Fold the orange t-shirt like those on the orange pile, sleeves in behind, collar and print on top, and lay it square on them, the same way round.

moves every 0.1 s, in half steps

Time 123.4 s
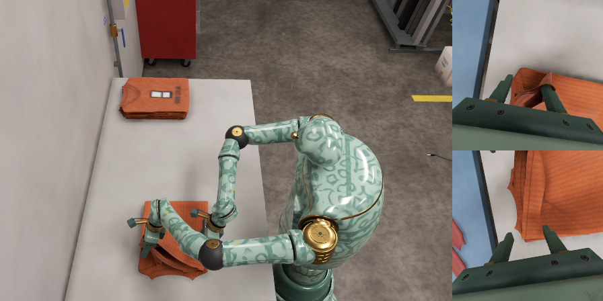C548 R492865454459589482496518598061e525795532 L440863451466592483497517598060e505793409

hold
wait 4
L502502498502500500490
L500506496504500498484
L500508492506500498500
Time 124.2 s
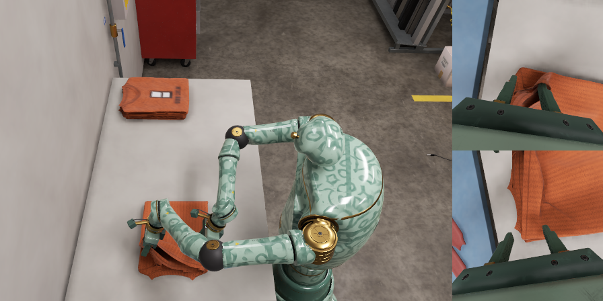C548 R492865454459589482496518598061e525795532 L440864451467593484497516599044e505794408

L498510490508500498494
L498512488510500498500
L498514486512498498494
L500518486514500496500
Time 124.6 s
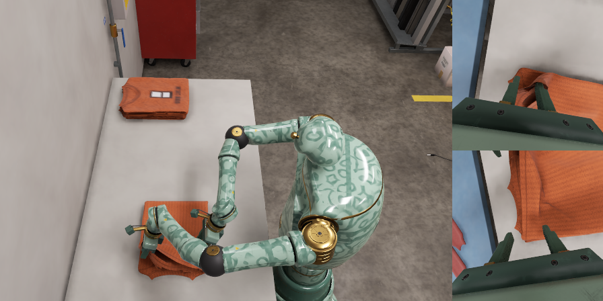C548 R492865454459589482496518598061e525795532 L440866449468594489497510599032e506796404

L500520486514500496494
L500522486514500496500
L500522486516500496494
L500522488516500496500
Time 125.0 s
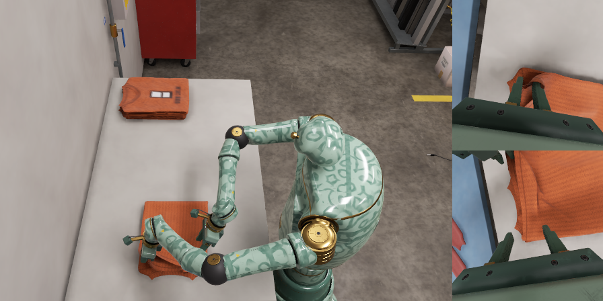C548 R492865454459589482496518598061e525795532 L439872446471596501497498600020e508799399

L500522488516500496500
L498524490516500496500
L500526492516500496500
L500528494516500496500
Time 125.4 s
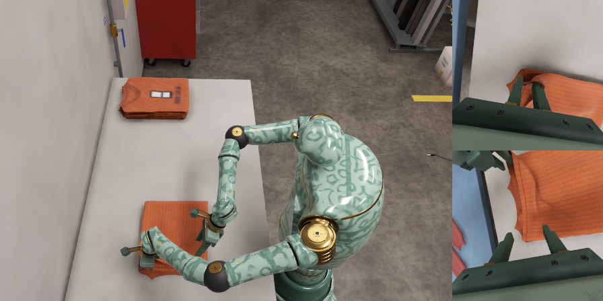C548 R492865454459589482496518598061e525795532 L439877443474596512497487599020e509804396

L500528496516500496500
L502528494518500496500
L502524494518500496500
L502516494516502496500
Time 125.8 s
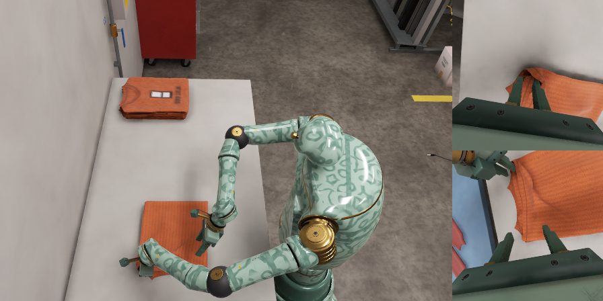C548 R492865454459589482496518598061e525795532 L439883442477594524496475597020e511809395

L504508494514502496500
L506500490512500496500
L508498490510500496500
L510496488508502498500
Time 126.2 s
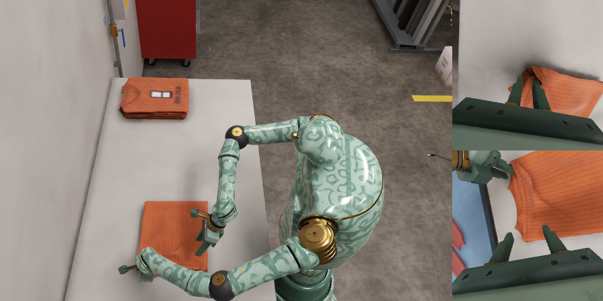C548 R492865454459589482496518598061e525795532 L440884440480592532496466594020e513811392

R500500500 L510498486508502498500
L510498486508502496500
L510496484508502496500
L508494486506500496500
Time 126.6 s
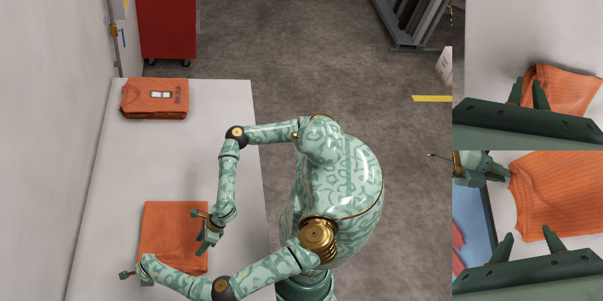C548 R492865454459589482496518598061e525795532 L442884437482591538497461592020e515812388

L508494484e502492486
L506490484502500498500
L506484484
L504480484500502498500
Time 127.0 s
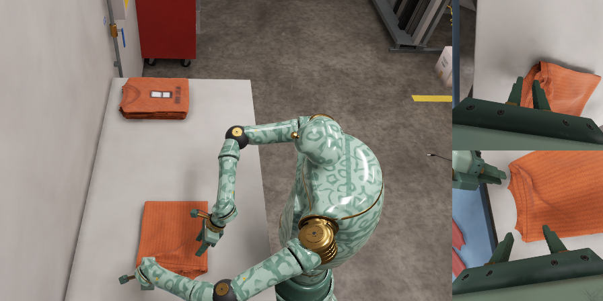C548 R492865454459589482496518598061e525795532 L443882434484590540496459591020e516810385

L504480486
L504482488
L504484490
L502486492
